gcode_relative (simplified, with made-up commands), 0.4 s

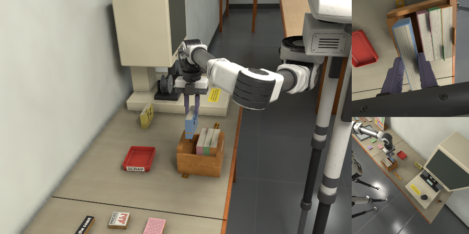R 594 58 226, 1 9 -100, -100 -3 -1, 24. Base. Camera 343 1105 821, 25 -83 -50, -97 -25 -6

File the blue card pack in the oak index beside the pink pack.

G91 G1 X-8.7 Y2.6 Z-5.0 A0.0 B0.0 C0.0 S0.0
